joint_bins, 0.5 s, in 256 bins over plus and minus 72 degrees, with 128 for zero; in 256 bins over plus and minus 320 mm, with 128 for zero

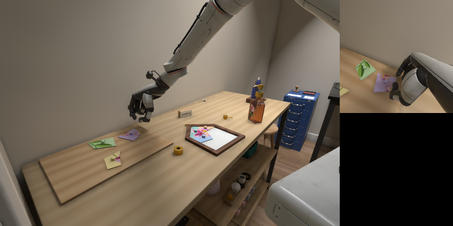R joints -10 46 86 -109 -28 131, 755 250 67, -11 33 -94, 95 32 0, 11, tips 24 44 154, 25 90 156, 9 62 105, -14 57 93, -30 55 85. Torso joints 525. Base. Camera 48 454 387, 83 -43 -36, -47 -88 -1

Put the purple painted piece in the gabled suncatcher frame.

123 133 127 136 134 120 20 128 128 128 128 128 128 128 128 128 128 128 128 128 128 128 128 128 128 128
